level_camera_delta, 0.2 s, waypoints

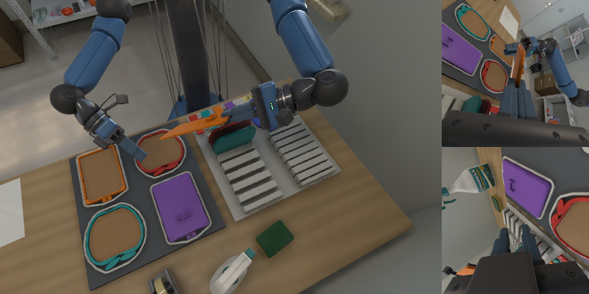R -225 579 299, 71 57 -42, -39 81 44, 24. L 15 454 338, -91 41 -2, -32 -69 65, 5. Base. Camera 741, 0 87 49, 100 0 0

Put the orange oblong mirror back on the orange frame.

R491458514480480481500 L486482509525500520495 B500500500
